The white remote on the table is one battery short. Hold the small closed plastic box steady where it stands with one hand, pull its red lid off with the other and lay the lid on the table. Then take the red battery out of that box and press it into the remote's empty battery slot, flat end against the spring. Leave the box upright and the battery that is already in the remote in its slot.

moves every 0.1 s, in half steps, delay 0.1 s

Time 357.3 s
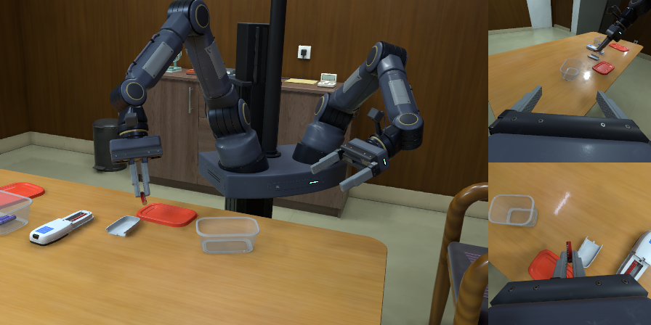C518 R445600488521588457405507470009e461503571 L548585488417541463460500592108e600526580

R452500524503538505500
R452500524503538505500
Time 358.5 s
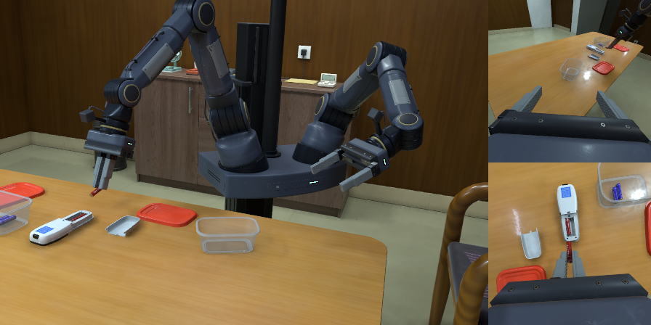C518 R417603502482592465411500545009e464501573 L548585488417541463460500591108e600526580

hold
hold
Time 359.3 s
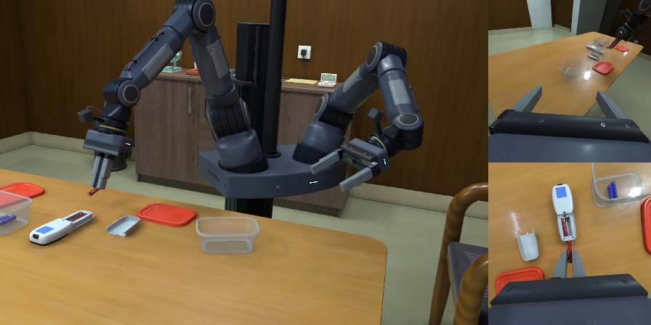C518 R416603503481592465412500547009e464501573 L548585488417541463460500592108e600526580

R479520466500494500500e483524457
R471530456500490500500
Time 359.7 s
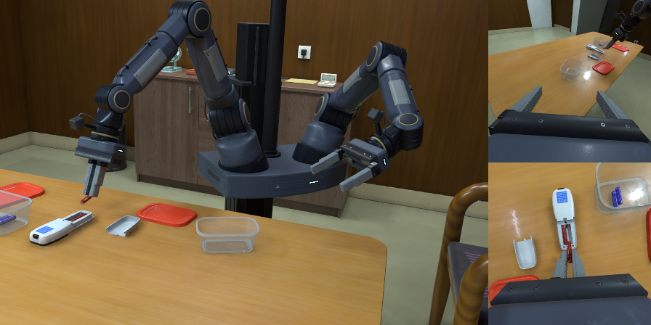C518 R412607496483592465410500543009e461505566 L548585488417541463460500591108e600526580

R486518479
R493514489
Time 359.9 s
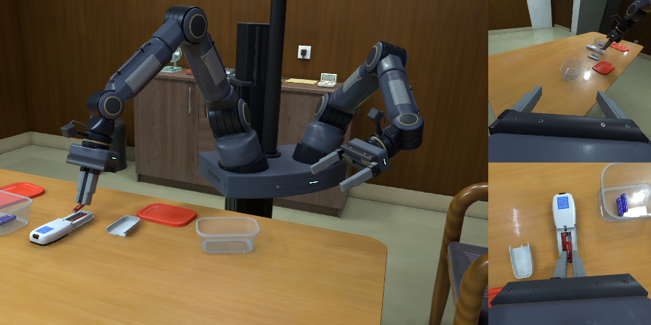C518 R409610492484592465409500541009e459509562 L548585488417541463460500591108e600526581

R497512497500500500510
R500508498
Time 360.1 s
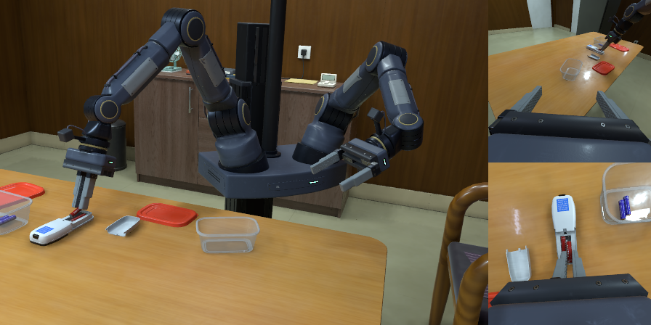C518 R409612491484592464408500540009e459510560 L548585488417541463460500591108e600526581

hold
hold
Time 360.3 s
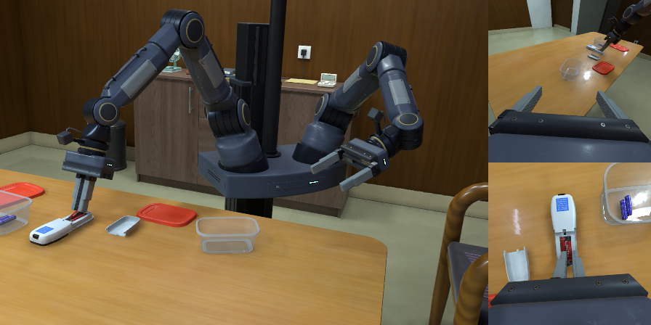C518 R408613491484592464408500540009e458511559 L548585488417541463460500591108e600526581

hold
hold
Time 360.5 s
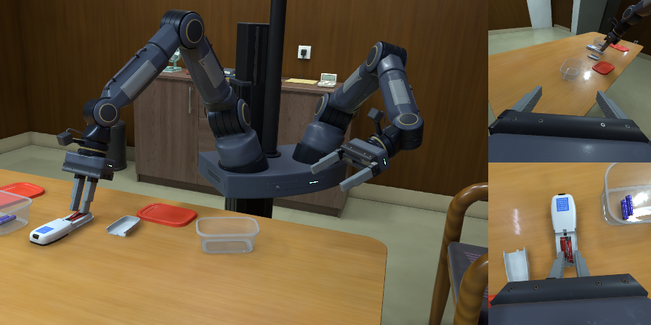C518 R408613490484592464408500540019e458511559 L548585488417541463460500591108e600526581

R501482504496500501500
R501468504493500504495
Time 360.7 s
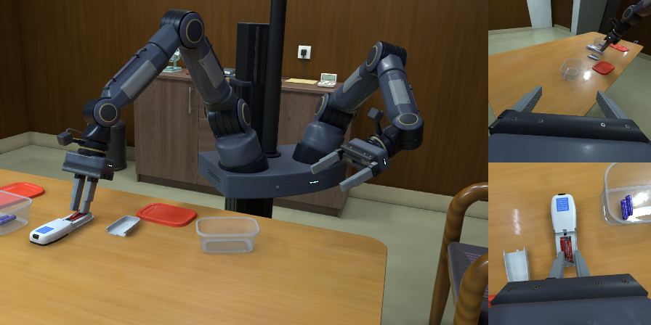C518 R408613490484592464408500540019e458511559 L548585488417541463460500591108e600526581

R501474506483500508500
R503490505474498511500
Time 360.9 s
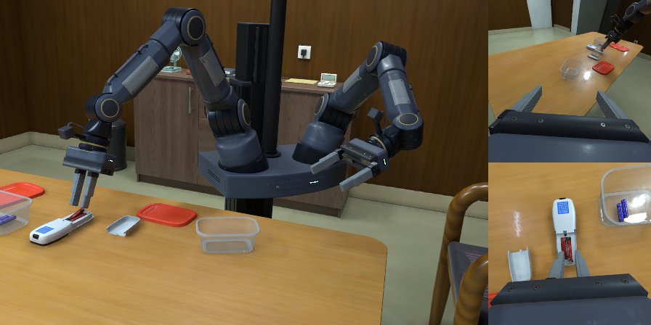C518 R408609491483590461408500540019e459509561 L548585488417541463460500592108e600526580

R502498508472498511500
R502498508472500511496
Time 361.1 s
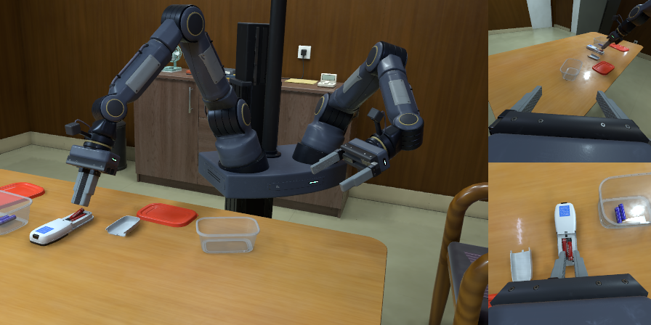C518 R409609491479585452408500540014e458507565 L548585488417541463460500592108e600526580

R502500508476500510500
R502504508483500508500
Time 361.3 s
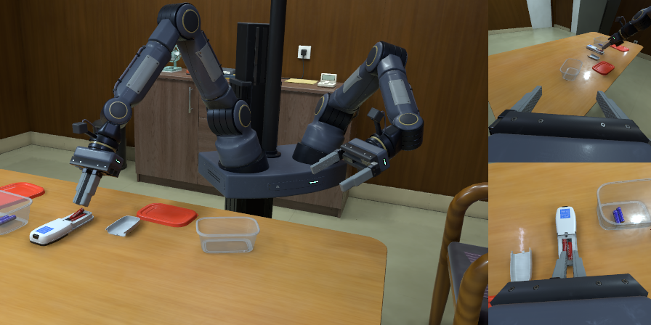C518 R409609492476579444408500540010e455507570 L548585488417541463460500592108e600526580

R503502505489500505500
R503496505489500505500
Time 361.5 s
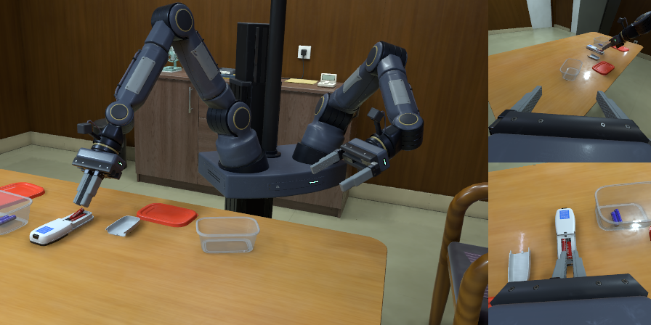C518 R409610492474575440408500540010e450507574 L548585488417541463460500592108e600526580

R503496505489500505500
R501500506489500505503
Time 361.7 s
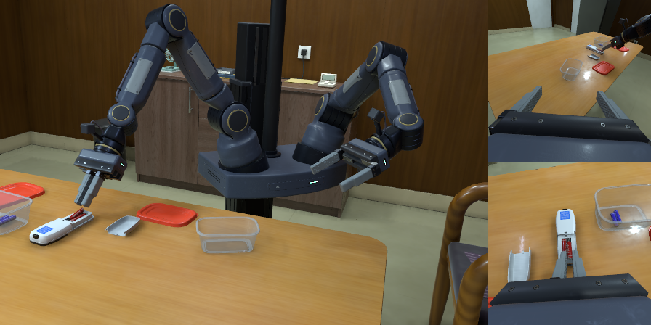C518 R409610493472573437408500540010e445509579 L548585488417541463460500592108e600526580

R500494502487498505497e444530547
R501492506479498507500
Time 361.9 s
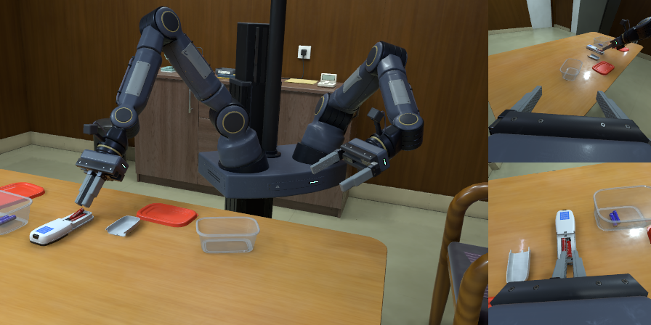C518 R409610493471570434408499540010e440511583 L548585488416541463460500592108e600526580

R502492508472500511500
R502490508470500512500
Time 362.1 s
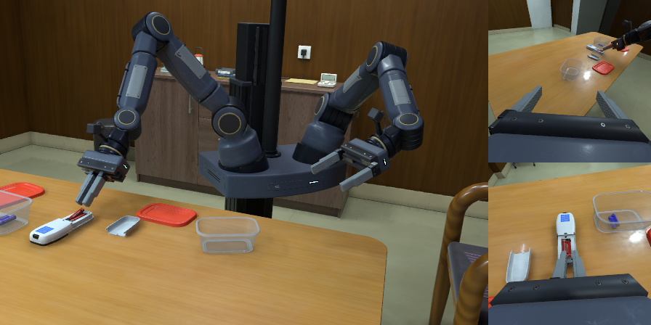C518 R409610494469564429408500540010e433515589 L548585488416541463460500592108e600526580

R503490505474500511500
R503494503483500506500
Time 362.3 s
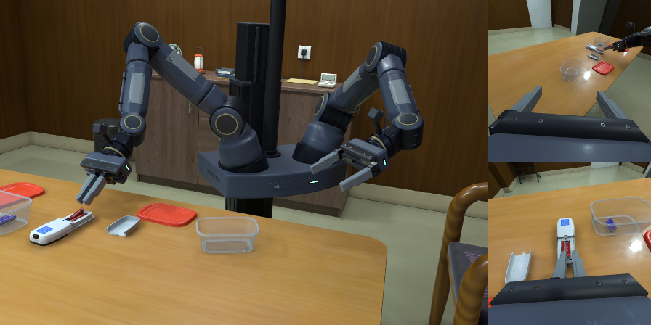C518 R409608495466555423408500540008e424523597 L547585488416541463460500592108e600526580

R502496501492500502497
R502498501
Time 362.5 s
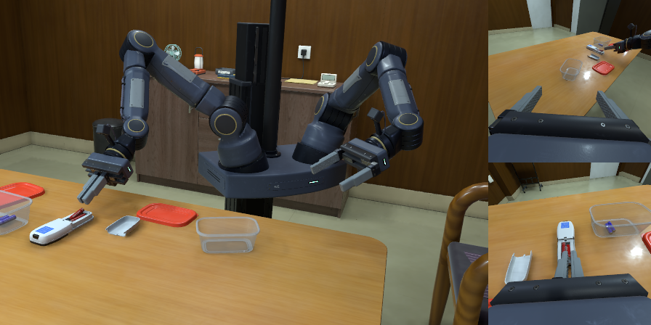C518 R409608495465550421408500540000e420529601 L547585488417541463460500592108e600526580

hold
hold
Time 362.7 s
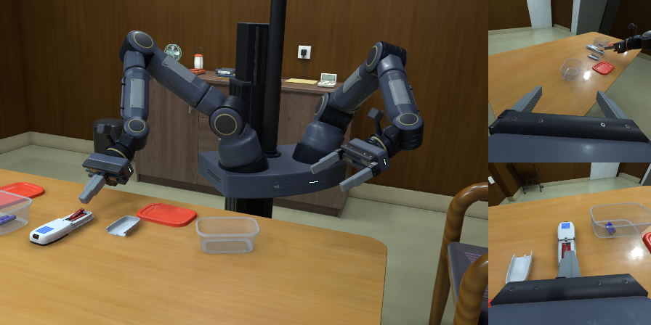C518 R409608495465550420408500540000e419529601 L548585488417541463460500592108e600526580

R500498502
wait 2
R500506502
R500514500
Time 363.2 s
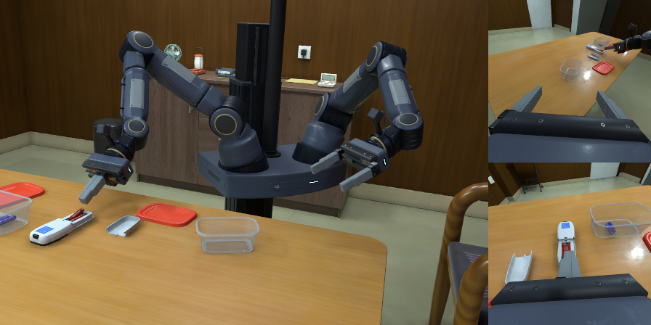C518 R409608495465550421408500540000e419530602 L548585488417541463460500591108e600526580

R500516500
R502514500
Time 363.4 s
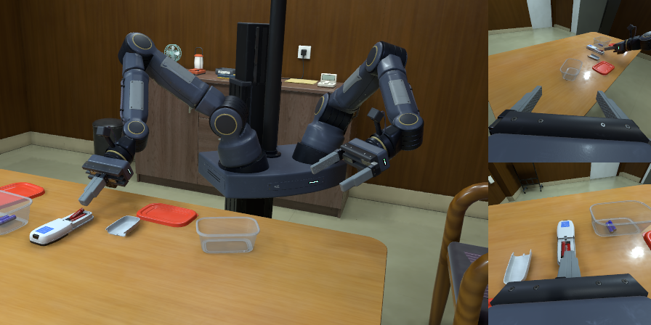C518 R409610495465550421408500540000e418531601 L548585488417541463460500591108e600526580

R500512502
R500512502
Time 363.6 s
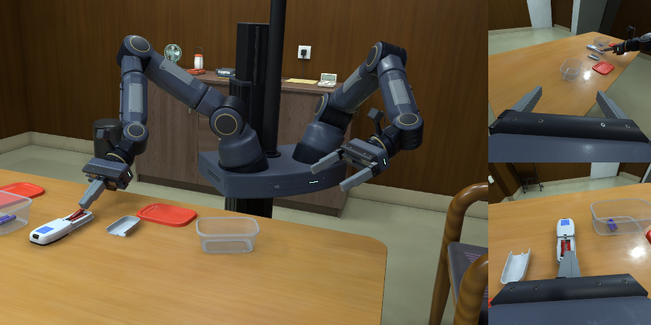C518 R409612494466550420408500540000e417533601 L548585488417541463460500591108e600526580

R500508500
hold
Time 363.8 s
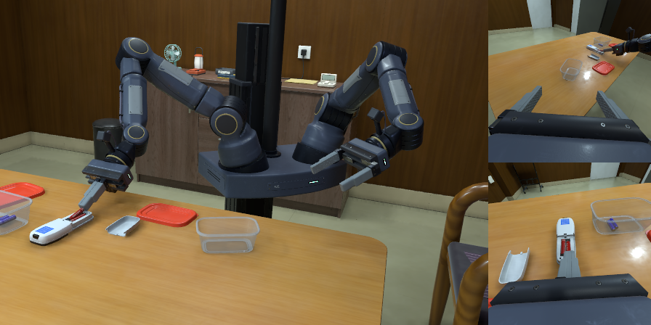C518 R409612494465549420408500540000e416534601 L548585488417541463460500591108e600526580

R498508499
R498508499
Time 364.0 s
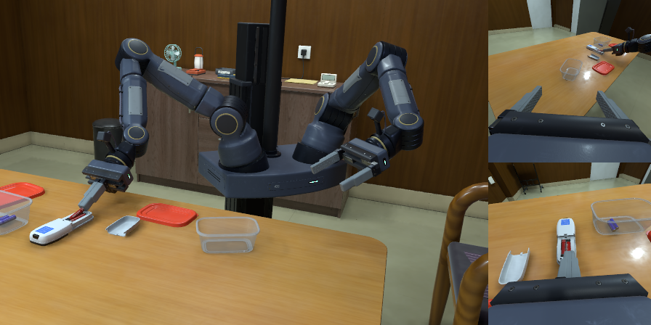C518 R409612494465549420408500540000e416535601 L548585488417541463460500591108e600527580

R497508497
R497508497
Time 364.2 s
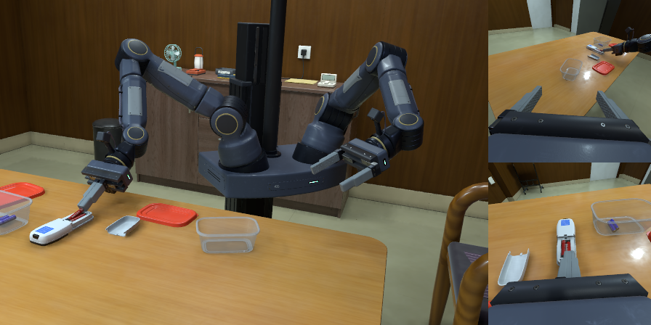C518 R409612493465549420408500540000e416535600 L548585488417541463460500592108e600527580

R497508497
R497508497
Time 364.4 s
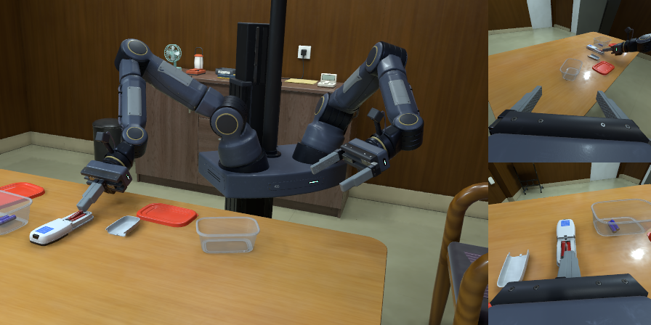C518 R409612493465549420408500540000e416535600 L548585488417541463460500592108e600527580

hold
R500506502
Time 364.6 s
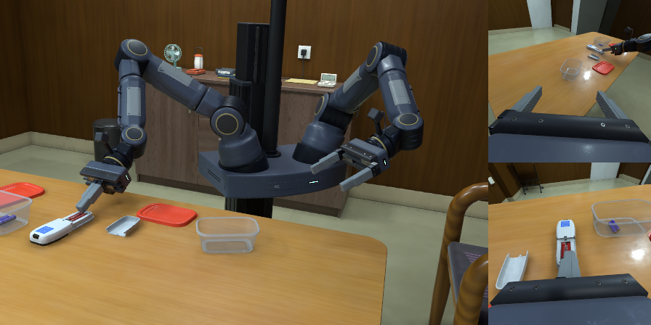C518 R408612492465549420408500540000e416536599 L548585488417541463460500591108e600527580

R500498502
R500490502
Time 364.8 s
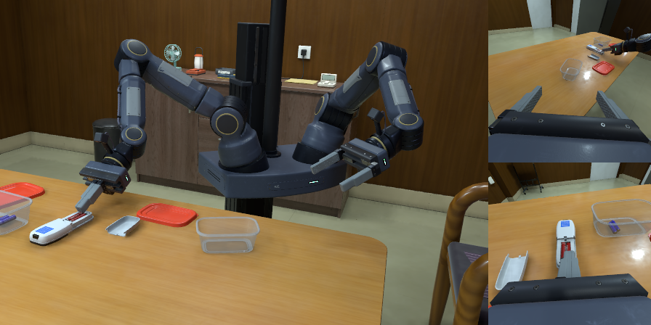C518 R408612492465549420408500540000e416536599 L548585488417541463460500591108e600527580

R497488495
R495492487
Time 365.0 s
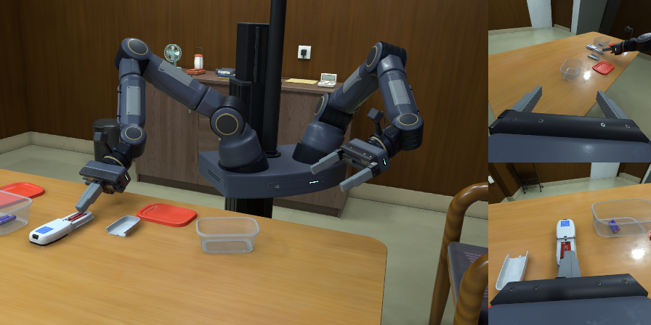C518 R408612492465550420408500540000e416534599 L547585488417541463460500591108e600527580

R495502489
R499510496
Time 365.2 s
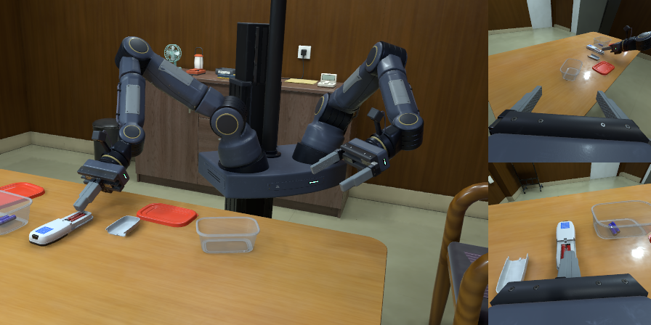C518 R407611490465550420408500540000e417534598 L548585488417541463460500591108e600526580

hold
hold
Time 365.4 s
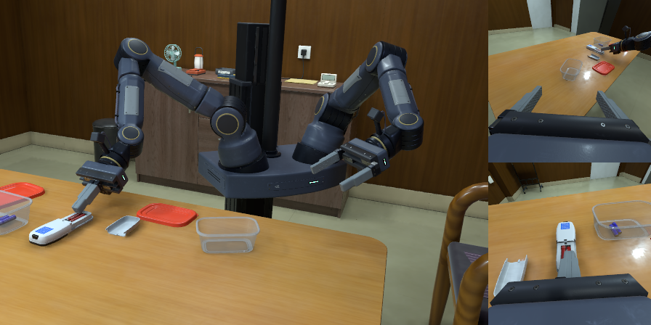C518 R407612489465549420408500540000e416535597 L548585488417541463460500591108e600526580

hold
R501488504502502500507
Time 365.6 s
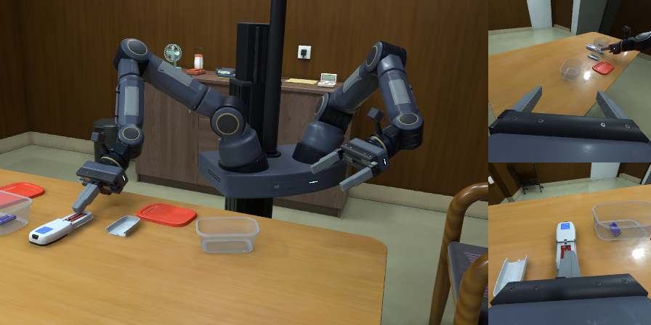C518 R407612489465549420408500540000e416535597 L548585488417541463460500592108e600526580

R501470506502502500523
R504458507
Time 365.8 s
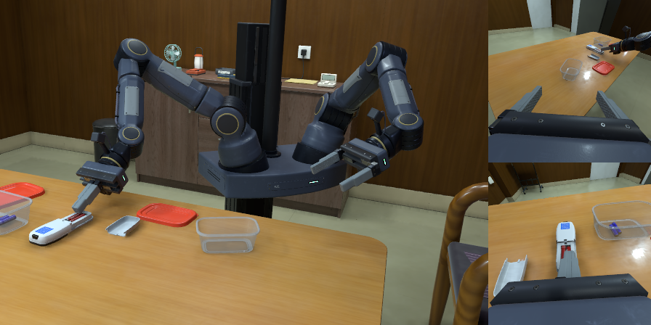C518 R407612490465550421409500540000e417534597 L547585488417541463460500591108e600527580

R505460511500500500540
R505464511500500500536
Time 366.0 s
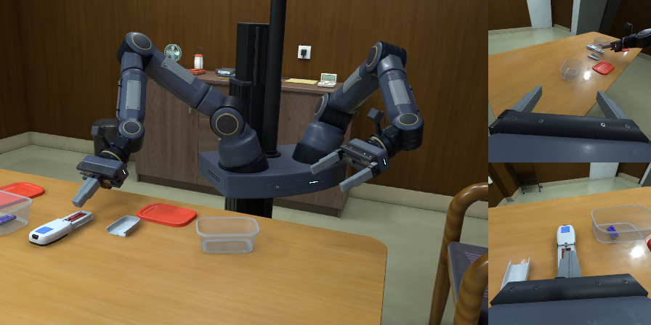C518 R407607490465550421409500541006e420529598 L548585488417541463460500592108e600527580

R503466512500500500540
R504466509
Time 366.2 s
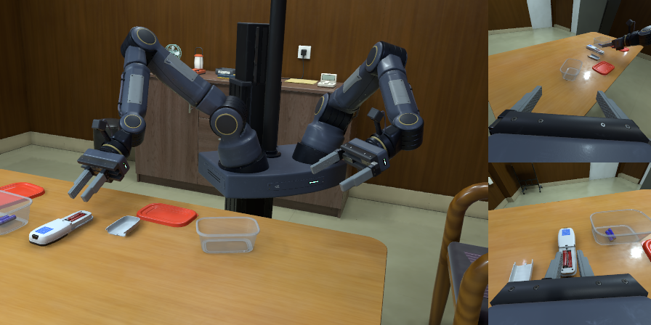C518 R408604491465550421409500541035e422525599 L548585488417541463460500592108e600526580

R505466511500500500530
R505466511
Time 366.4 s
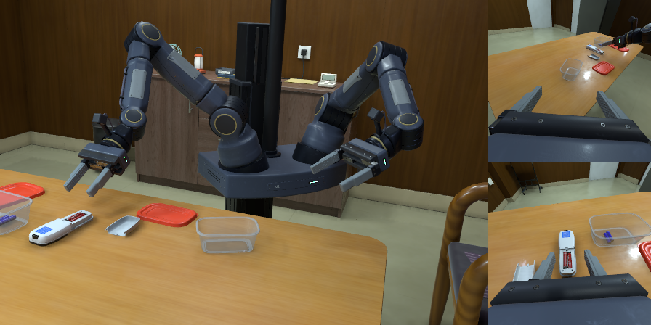C518 R408600492465550421409500541061e425522600 L548585488417541463460500592108e600526580

R505468511500500500515e544456495
R504474509e553450483
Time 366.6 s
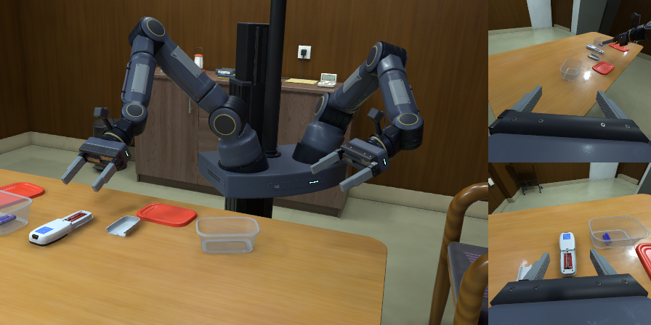C518 R409597493465550421409500541080e428518601 L548585488417541463460500592108e600526580

R504480507e550456479
R501488506e528478487
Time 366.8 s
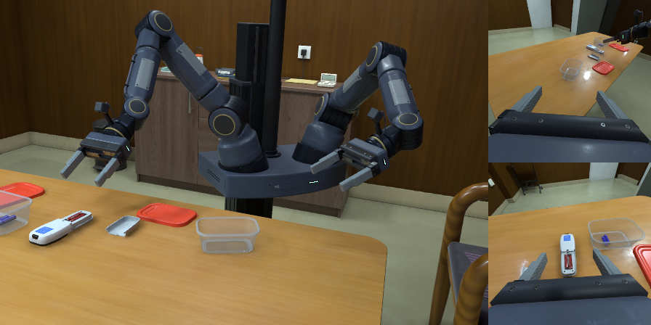C518 R409594494465550421409500541090e434513599 L548585488417541463460500592108e600526580

Re511492495
hold
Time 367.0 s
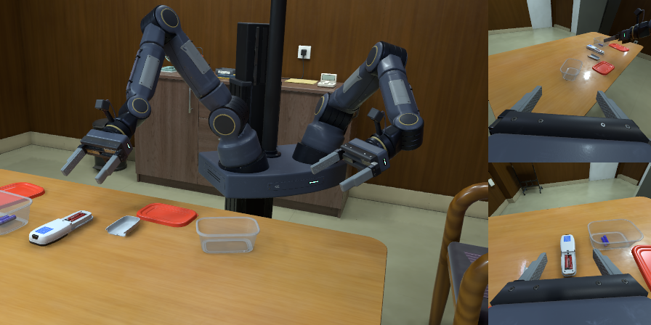C518 R409593494465550421409500541090e438510598 L548585488417541463460500591108e600526580

hold
hold
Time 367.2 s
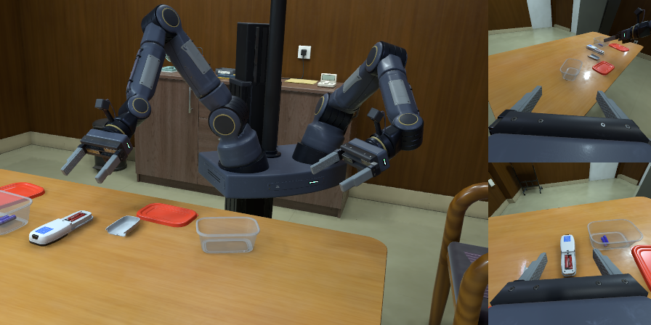C518 R409593494465550421409500541090e438510598 L548585488417541463460500591108e600527580

hold
hold
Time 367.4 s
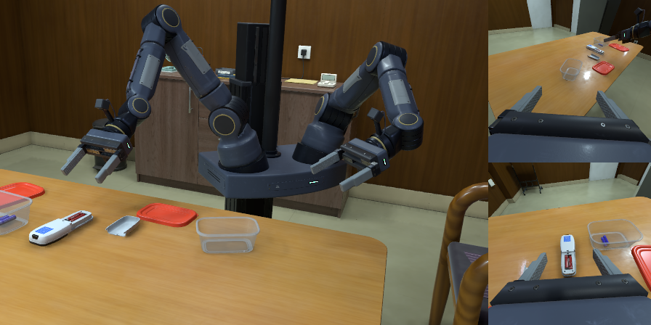C518 R409593494465550421409500541090e438510598 L548585488417541463460500592108e600526580

R500498502
hold
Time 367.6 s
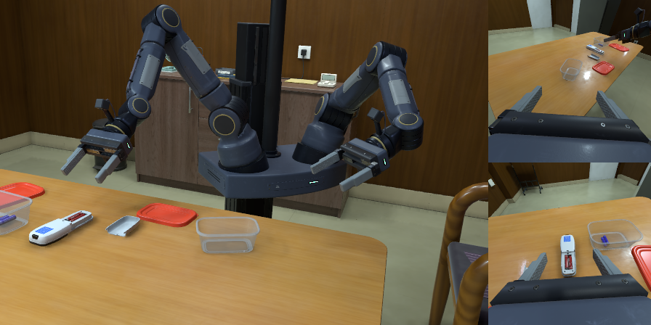C518 R409593494465550421409500541090e438510598 L548585488417541463460500592108e600526580

hold
hold
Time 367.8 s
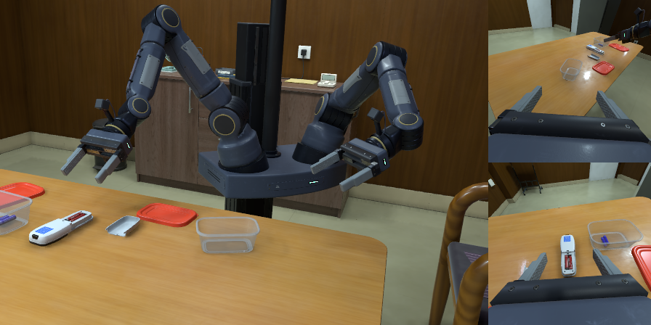C518 R409593494465550421409500541090e438510598 L548585488417541463460500591108e600526580

done
